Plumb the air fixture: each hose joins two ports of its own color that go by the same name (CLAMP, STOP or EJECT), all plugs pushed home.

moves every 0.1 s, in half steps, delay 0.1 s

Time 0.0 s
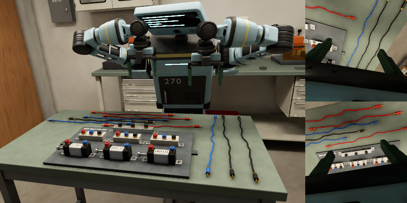C520 R480562506500600500599500484110e409521529 L548567470500600500599500485110e623526477

hold
R500494500e500512488 L500494500e499510495
R500480500e501528470 L500478500e493518489
R500462500498500499500e506530462 L500462500497500501500e488512488
R499450502e511518465 L500448500e488498493
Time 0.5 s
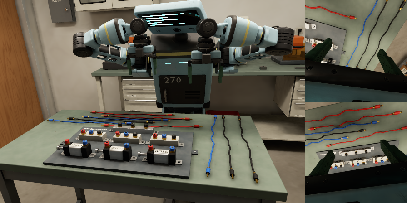C520 R480558506500600499599500484110e409523526 L548564470500600500599500485110e622527476

R501442503497500501500e517504468 L501440503e488486497
R501450503e518498478 L501450503e487484502
R502456501e515494486 L500456500e490480506
R501456498e516490493 L498456499e492474509
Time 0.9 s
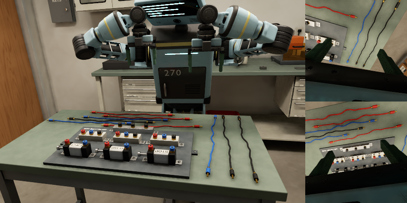C520 R480547507500600498599500484110e412525520 L548552471500600499599500485110e620525476

R501462498e512484503 L500462500e493476512
R499476497503500499500e504478516 L501476498e495480516
R499494497e500486516 L499496497503500499500e495500509
R499504497503500499500 L499508497e495512501
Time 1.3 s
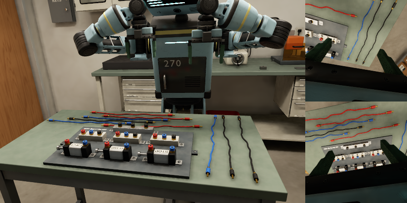C520 R480539506500600499599500484110e414521521 L548544470500600499599500485110e618520478

hold
hold
hold
hold
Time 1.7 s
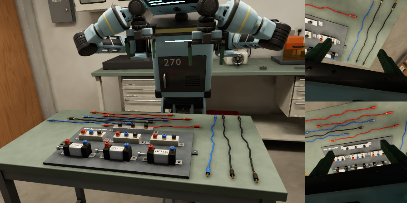C520 R480540506500600500599500484110e414521521 L548546470500600500599500485110e618522479

B501500506
B504499519
B508498536
B512498551
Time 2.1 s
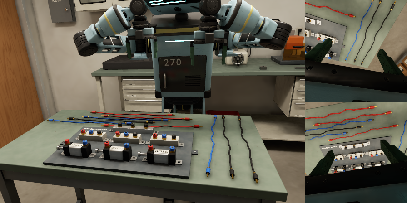C520 R483540503500600499599500488110e415521518 L551546470500600500599500489110e620522480

B514498562
B515498567
B515498568
B514498563
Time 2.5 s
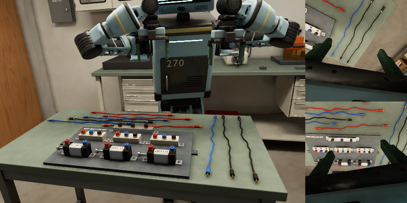C520 R496540488500600500600500506110e426521492 L570546468500600500600500507110e634522490

B512498554
B509498540
R499500502 B505499523
hold
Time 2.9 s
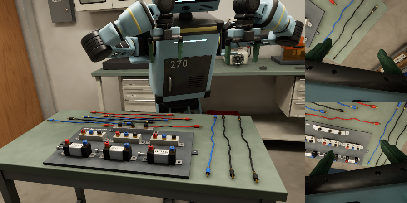C520 R508540478500600500598500521110e440521470 L584546469500600500598500522110e645522502

hold
hold
hold
hold
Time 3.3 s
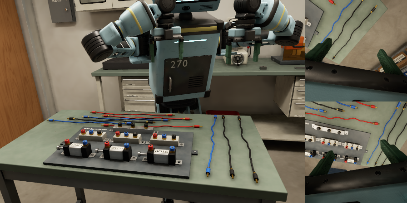C520 R508540478500600500598500521110e441521468 L584546470500600500597500522110e646522503

hold
hold
R504496489496502500460e498486503 L498496503496488500460e506482506
R510494476494504499460e494474506 L496492507494476499460e509464512
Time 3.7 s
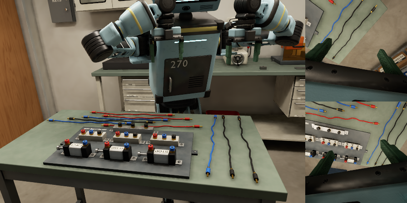C520 R509540478500600499598500521110e441521468 L584546469500600500597500523110e646522503

R512502463491506499460e493474508 L495498513492470498460e513454517
R515514455489508498460e494480506 L492510518490466497460e512452519
R516520454489508498460e494484506 L491518520490464497460e509450519
R516522454489508498467e495484504 L491518520491464495460e503450518
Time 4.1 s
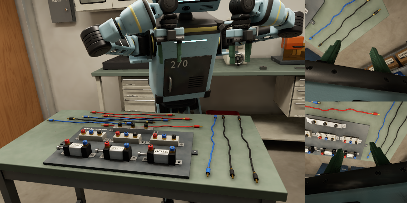C520 R511542470501600493599500516055e440516469 L583547472504600494589500545070e648513506

R516522454488508497500e497484505 L493520519491464495500e497464510
R515526455489506498500e498486503 L493524519491464495500
R515524455489506498500 L493522519492464493500
R515526455489508498500 L492524521493464491500
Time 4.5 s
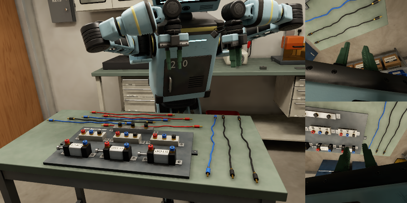C520 R515547460501599485599500511029e440513470 L581551477510599489574500568030e648505508

R515528455489508498500 L492524518493462491500
R515528455488508497500 L492524518493462491500
R514528457487508499500 L492524521493464491500
R514528457488508500500 L492524521493464491500
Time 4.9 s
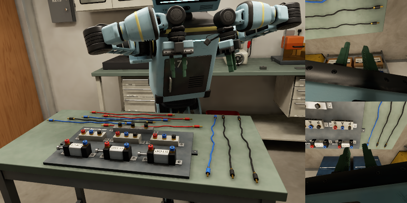C520 R518553450501597477600500505029e442515469 L579557481520597488552500585030e644504506

R515530458489506498500 L493526519496464491500
R514530457489506498500 L493528519496464491500e470494484
R513530459488506500500 L492528518497464489500e462474489
R513530459488508500500 L492526518499464490500e458470492
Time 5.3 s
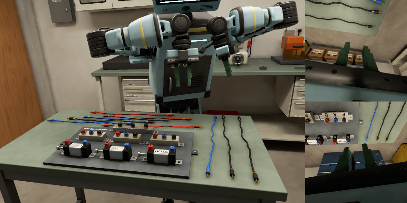C520 R521559441500595469600500500029e445519467 L578562485530595491527500596030e638503503

R513530459488508500500 L492526518499462490500e465484489
R514534460490508501500 L493530519499464490500
R514532460490508501500 L493530519499464490500
R515528458488506500500 L493528519499464490500
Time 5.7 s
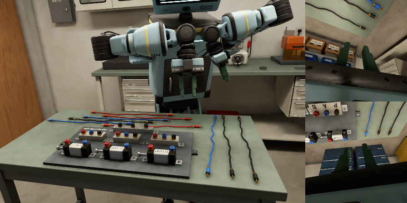C520 R524566432497592462600501494029e449522465 L576568489539592500500500600030e630500500

R513534459488506500500 L493530519502464489500
R512534460488508500500e522510494 L492532518503464490500
R513534461488508500500 L493532517503464490500
R513534461488508500500 L494532518503464490500
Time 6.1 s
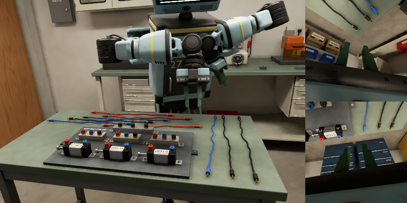C520 R526573423494589454599500488029e454525463 L575575493544589512473500596030e624503496

R512538463490506501500 L493534519505464491500
R512534460489506503500 L493534517505464491500
R512536463489508503500 L493534517506464490500
R511540465490508501500 L494534518506464490500
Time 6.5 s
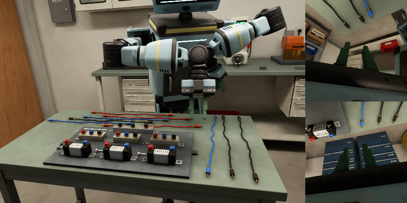C520 R529581414491585448599501483029e459529462 L573582497545585528448500585030e620508494

R511538465488506500500 L495536516505464491500
R510540467489506503500 L494538515507464492500
R512540468489508503500 L494540515509464493500
R513542470490508501500 L494540515509464493500
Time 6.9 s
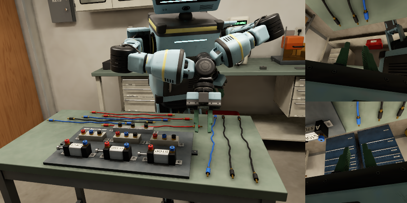C520 R531590407486580442598501478029e466533461 L572590501541580544427500568030e618514492

R510544471490508501500 L495540513508462495500
R508546475489506503500 L496542511508464495500
R507548476489506503500 L497546510509464496500
R507550481489508503500 L497548510509464496500
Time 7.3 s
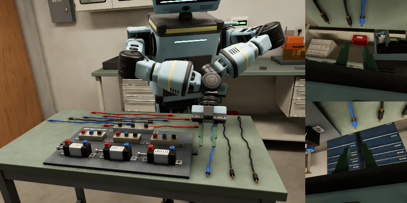C520 R533599401482575437596500473029e473539461 L571600503530575558411500546030e620523491

R504542489491506504500 L497542505509468496500
R503534495492504502500 L498534503508476498500
R501518498 L499520502503486499500
R500508500
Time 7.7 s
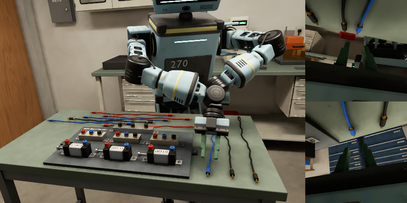C520 R534608398478571433595500468029e479545462 L570608505518571568403500526030e623531491

hold
hold
R497524498500500500494 L501528503500506500494
R495546497 L501552503500510500500
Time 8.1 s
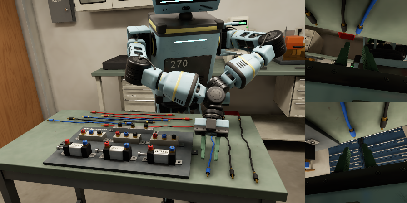C520 R534608398478570433595500468029e479546462 L570609505518571568403500525030e623532492

R496550500 L500552504502508501500
R500534500 L500536500
R500524500 L500526500
R500518500 L500518500
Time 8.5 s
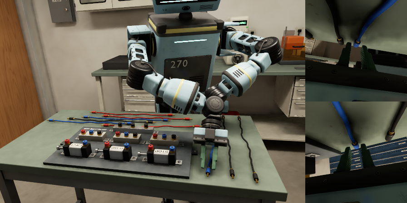C520 R534617398478570433595500468023e481550463 L570619505521570568405500530024e620538491

R500508500
hold
hold
R500500500500500500476 L500500500500500500476
hold
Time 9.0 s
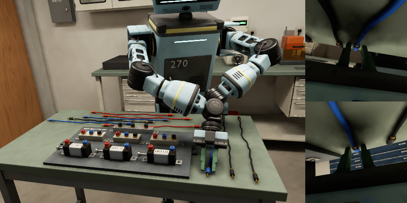C520 R534619398478570433595500468023e481552464 L570620505521571568405500530024e620540491

hold
hold
hold
hold
R500474504505506499500 L499474495495504501500
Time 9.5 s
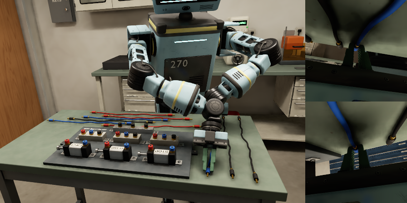C520 R534619398478570433595500468012e481552464 L570620505521571568405500530012e620540491

R501448510512512495500 L497446489489508503500
R499430509518518492500 L494432487480512507500
R495434509524522491500 L492434490476514509500
R494432506525524489500 L491434488475516511500
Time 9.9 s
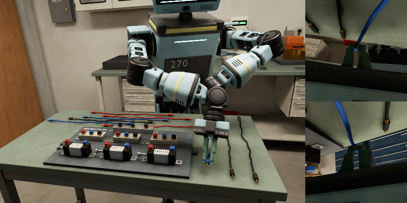C520 R533608400474578443591500459012e481546462 L569609503523578558407500536012e621531491

R491434507524526486500 L489436487477518512500
R489436507524526486500 L486438485477518512500
R482438508523526485500 L482438483477516512500
R479440508524526484500 L478440478476516514500
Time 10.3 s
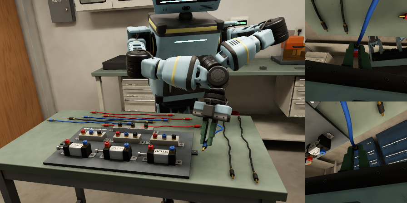C520 R531594401474589463582500442012e481539461 L567595500522589540412500548012e624518493

R476442509522526483500 L474444473477516515500
R471446511520526482500 L471448471477518515500
R466450510520526482500 L468452467478518517500
R459454511519526479500 L463456464478516517500
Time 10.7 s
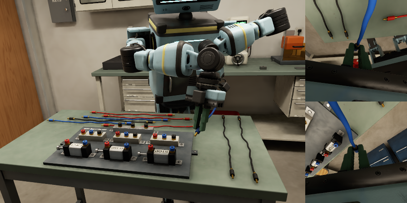C520 R526582403481597482569500427012e476534461 L561583494515597521419500559012e625509495

R456458511518526478500 L461462463478516517500
R450464510515526479500 L459468460478516517500
R447470511515526479500 L455474458480516518500
R442478512516526477500 L453480454481518521500e491494499
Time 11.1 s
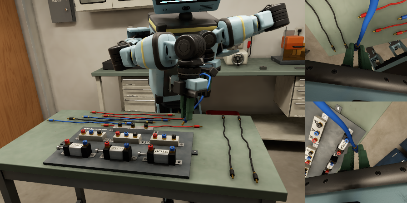C520 R516573406495600496553499415012e466531461 L553576486504600504427500568012e625504496

R437484512514524476500 L449486452481518521500
R435488513512524475500 L448490451481516521500
R434492514511526474500 L446496450482516522500
R432500513508526475500 L447504448484516523500
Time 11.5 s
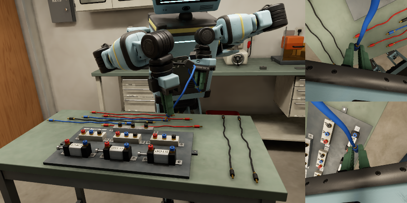C520 R502570409514599506536500407012e451533464 L542573475488599490436500577012e623505495

R432506513508526475500 L445508447484516523500
R433510516506526474500 L442512445484516523500
R434514517506526474500 L441516442484518523500
R436518518505526473500 L440522444486518524500
